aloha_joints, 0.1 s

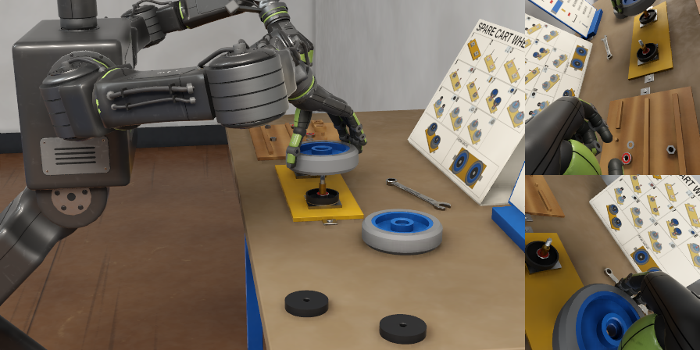R joints 104 45 -96 127 67 -61 57, 426 -64 89, 5 4 -100, 83 56 7, 96, tips 15 -24 118, 21 111 121, 4 110 124, -12 106 122, -28 102 103. L joints 86 82 -71 98 117 -79 -43, 418 378 118, 0 0 -100, -51 86 0, 11, tips 17 -29 106, 17 -65 108, 7 -44 74, -10 -40 66, -21 -39 60. Torso joints 331. Base. Camera 200 -1458 508, 8 95 -31, 100 -9 -2
[1.510, 1.440, -1.232, 1.708, 2.042, -1.371, -0.751, 0.11, 0.017, -0.029, 0.106, 0.017, -0.065, 0.108, 0.007, -0.044, 0.074, -0.010, -0.040, 0.066, -0.021, -0.039, 0.060, 1.819, 0.786, -1.676, 2.218, 1.173, -1.070, 0.991, 1.00, 0.015, -0.024, 0.118, 0.021, 0.111, 0.121, 0.004, 0.110, 0.124, -0.012, 0.106, 0.122, -0.028, 0.102, 0.103, 0.331, 0.000, 0.000, 0.000]

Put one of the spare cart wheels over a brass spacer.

[1.509, 1.440, -1.232, 1.709, 2.042, -1.371, -0.751, 0.11, 0.017, -0.028, 0.106, 0.017, -0.066, 0.108, 0.007, -0.044, 0.075, -0.010, -0.040, 0.065, -0.021, -0.039, 0.060, 1.819, 0.789, -1.675, 2.216, 1.176, -1.068, 0.986, 1.00, 0.011, -0.010, 0.121, 0.021, 0.090, 0.126, 0.005, 0.097, 0.126, -0.011, 0.099, 0.124, -0.028, 0.102, 0.103, 0.331, 0.000, 0.000, 0.000]
